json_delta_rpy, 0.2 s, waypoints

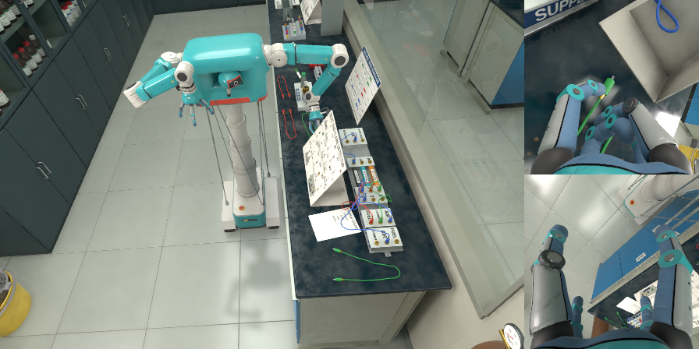R 401 -120 1290, 0 0 -100, 0 100 0, 126, tips 0 -73 123, 72 0 123, 0 72 123, -72 0 123. L 147 488 887, 70 9 -71, 70 11 71, 0, tips 0 -17 96, 20 0 123, 0 17 68, -20 0 124. Base. Camera 1650 225 2226, -67 -4 -74, 3 100 -8

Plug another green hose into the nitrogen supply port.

{"right": {"thumb": {"thumb_x": 0.0, "thumb_y": 0.1, "thumb_z": 0.0}}, "left": {"position": {"x": -10.9, "y": -2.1, "z": 0.9}, "thumb": {"thumb_x": 0.0, "thumb_y": -6.0, "thumb_z": -10.5}, "index": {"index_x": -0.4, "index_y": 0.0, "index_z": -0.6}, "middle": {"middle_x": 0.0, "middle_y": 1.0, "middle_z": 10.8}, "ring": {"ring_x": -0.3, "ring_y": 0.0, "ring_z": 0.5}}}
